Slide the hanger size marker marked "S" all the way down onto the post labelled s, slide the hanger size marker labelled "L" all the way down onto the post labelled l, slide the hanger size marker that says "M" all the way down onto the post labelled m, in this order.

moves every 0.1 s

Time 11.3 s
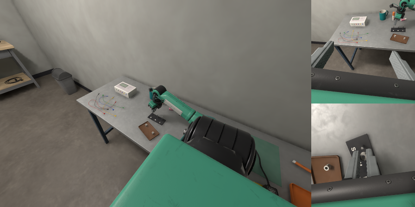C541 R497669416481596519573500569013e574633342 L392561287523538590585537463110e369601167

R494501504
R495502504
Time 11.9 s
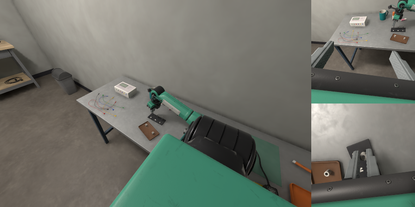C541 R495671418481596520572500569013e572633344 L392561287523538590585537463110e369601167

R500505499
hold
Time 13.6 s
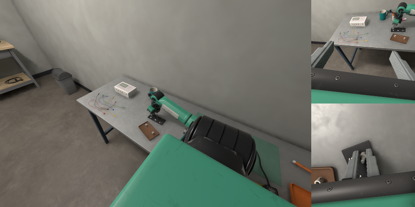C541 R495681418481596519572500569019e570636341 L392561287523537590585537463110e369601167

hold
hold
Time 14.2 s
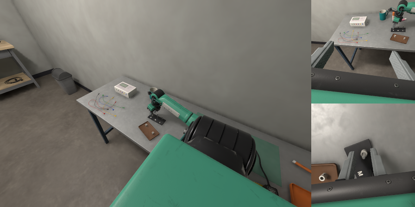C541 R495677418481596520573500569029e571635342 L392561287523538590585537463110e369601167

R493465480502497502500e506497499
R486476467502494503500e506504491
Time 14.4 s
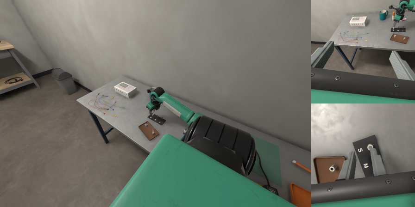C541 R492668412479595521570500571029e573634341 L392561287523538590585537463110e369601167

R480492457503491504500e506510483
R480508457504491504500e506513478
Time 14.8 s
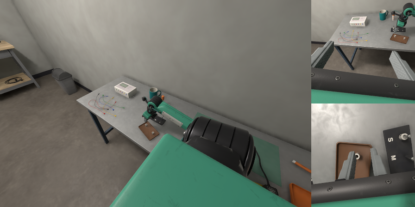C541 R484673395471593523561500579029e576639333 L392562287523537590585537463110e369601167

R492517482501498501500
R497509491
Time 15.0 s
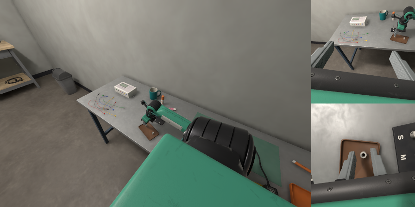C541 R482676392470593523561500579029e576641330 L392562287523537590585537463110e369601167

hold
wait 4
R500499500
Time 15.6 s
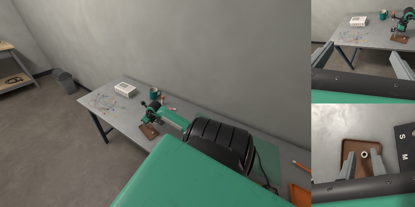C541 R483676392470593523561500579029e576641329 L392562287523537590585537463110e369601167

hold
hold
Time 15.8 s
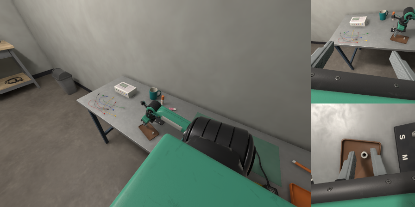C541 R482676392470593523561500579029e576641329 L392562287523537590585537463110e369601167

hold
R501505499
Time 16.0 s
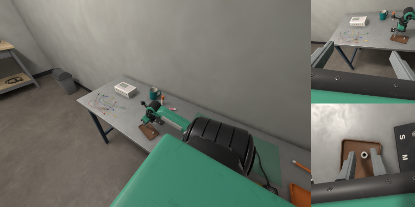C541 R482677392470593523561500579029e576641329 L392562287523537590585537463110e369601167

R502512499
R501513499
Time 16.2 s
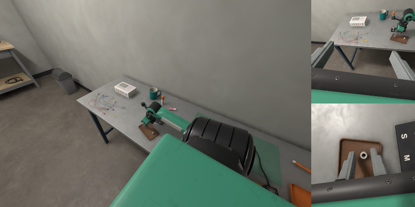C541 R483680392470593523561500579029e576642329 L392562287523537590585537463110e369601167

R501510499
R501505499
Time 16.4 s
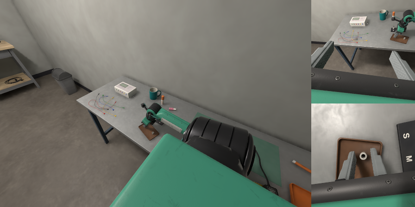C541 R483682392470593523561500579029e576642328 L392562287523538590585537463110e369601167

hold
hold
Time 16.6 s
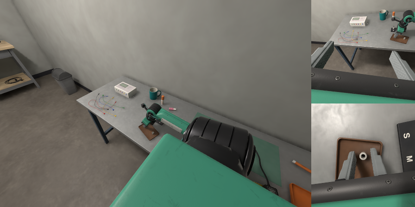C541 R483682392470593523561500579029e576642328 L392562287523537590585537463110e369601167

R500499499500500500471
hold
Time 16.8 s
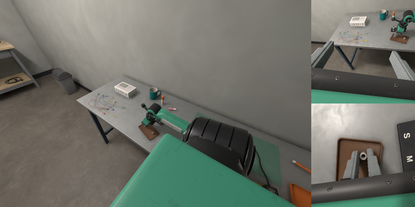C541 R483682392470593523561500579013e576642328 L392562287523537590585537463110e369601167

hold
hold
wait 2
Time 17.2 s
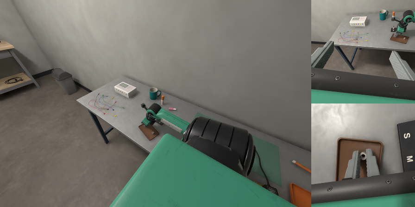C541 R483682392470593523561500579013e576642328 L392562287523537590585537463110e369601167

R501492499
R502484500
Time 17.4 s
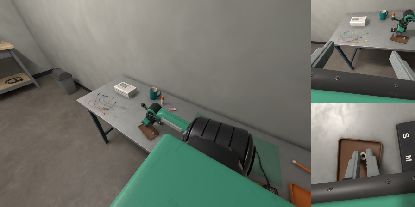C541 R483680392470593523561500579013e576642328 L392562287523537590585537463110e369601167

R505474501500501500500e501496506
R511468503500503500500e504495505
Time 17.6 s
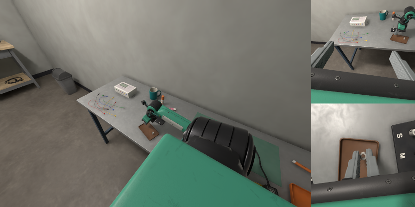C541 R484674392471593523562500579013e577641329 L392562287523537590585537463110e369601167

R524473507500507500500e511493501
R536482512500511500500e517493494
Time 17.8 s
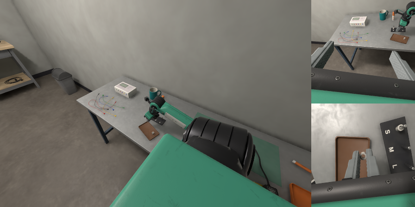C541 R491669395472593525567500574013e580639329 L392562287523537590585537463110e369601167

R542492514500513500500e518495489
R543498514500512500500e516497487
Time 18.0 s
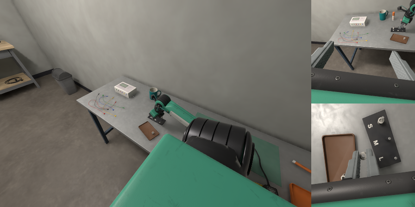C541 R500668398474593527574500568013e584638327 L392561287523537590585537463110e369601167

R541501513500510499500
R537501511500508499500
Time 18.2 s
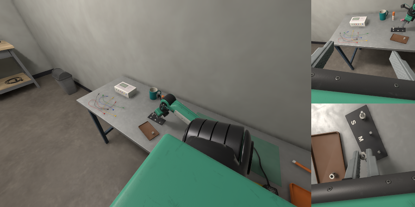C541 R509668401477593529578500562013e588637323 L392561287523537590585537463110e369601167

R528500509
R519500505
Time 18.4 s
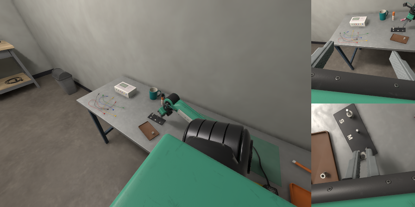C541 R514668403477593529580500560013e590636322 L392561287523537590585537463110e369601167

R510500502
R503499500
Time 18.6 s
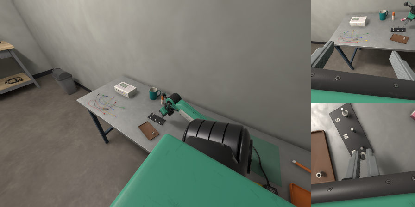C541 R516668403478593529580500561013e591636321 L392561287523538590585537463110e369601167

hold
hold
R497500502
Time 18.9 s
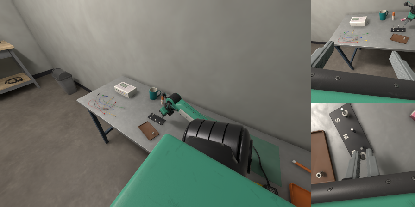C541 R516668403478593529580500561013e592636321 L392561287523538590585537463110e369601167

R494501505
R494503504
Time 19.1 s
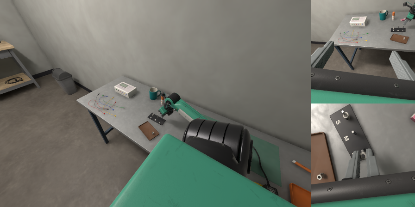C541 R514669405478593529580500561013e590636323 L392561287523537590585537463110e369601167

R497504502
R499504501
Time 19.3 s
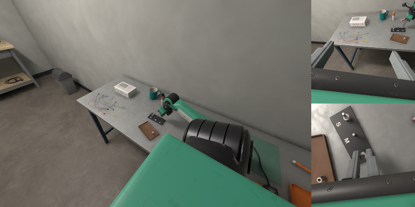C541 R514670405478593529580500561013e590636323 L392561287523538590585537463110e369601167

R500504499
R500504499
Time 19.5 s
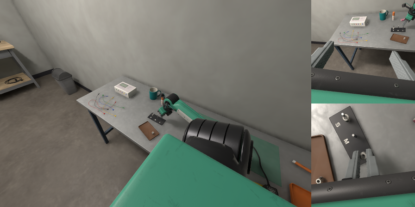C541 R513671405478593529580500561013e589636323 L392561287523538590585537463110e369601167

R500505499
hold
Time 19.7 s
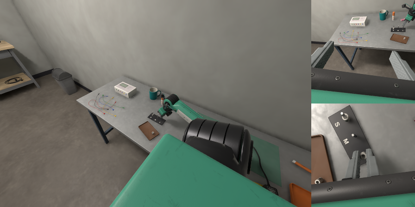C541 R513672405478593529580500561013e589636323 L392561287523537590585537463110e369601167

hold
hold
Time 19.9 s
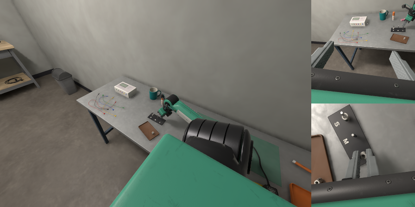C541 R513673405478593529580500561013e589636322 L392561287523538590585537463110e369601167

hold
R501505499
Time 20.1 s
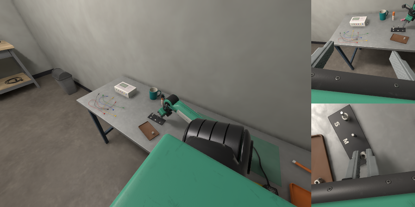C541 R513673405478593529580500561013e589637322 L392561287523538590585537463110e369601167

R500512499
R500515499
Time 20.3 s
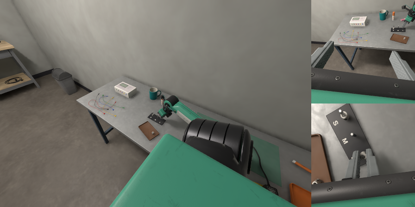C541 R513676405478593529580500561013e589637322 L392561287523538590585537463110e369601167

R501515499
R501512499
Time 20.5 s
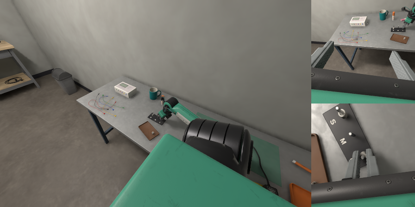C541 R513679405478593529580500561013e589638321 L392561287523538590585537463110e369601167

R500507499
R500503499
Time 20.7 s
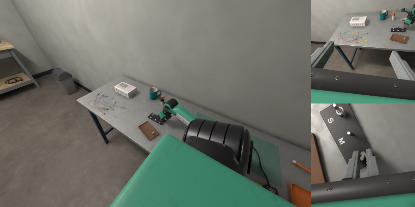C541 R513681405478593529580500561013e588638320 L392561287523538590585537463110e369601167

hold
hold
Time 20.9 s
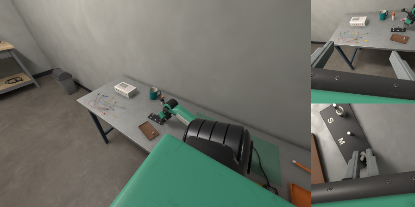C541 R513681406478593530580500561013e588638321 L392561287523537590585537463110e369601168

R501500499500501500516
Re497503498
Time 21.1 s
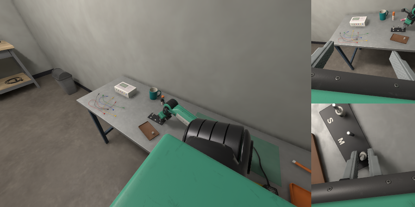C541 R513681405478593530580500560028e588638320 L392561287523537590585537463110e369601167

hold
R500498499
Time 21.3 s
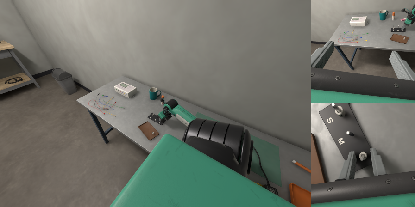C541 R513682405478593530580500560029e588639320 L392562287523538590585537463110e369601167

R500494499
R501486499
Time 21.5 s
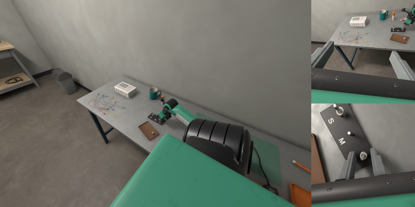C541 R513680405478593530580500560029e588639320 L392562287523537590585537463110e369601167

R500477496500499500500
R498468490
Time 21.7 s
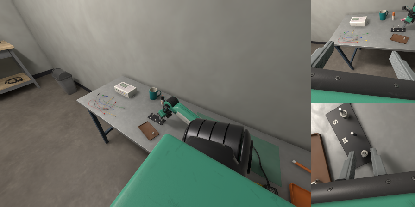C541 R513674404478593530580500561029e589638321 L392562287523538590585537463110e369601167

R492469480500497500500
R483480468500494500500e501501496
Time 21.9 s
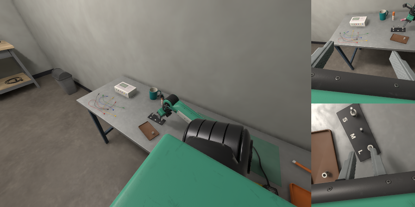C541 R511668399477593529578500563029e590636321 L392562287523538590585537463110e369601167

R476493460500490500500
R475500458500488500500
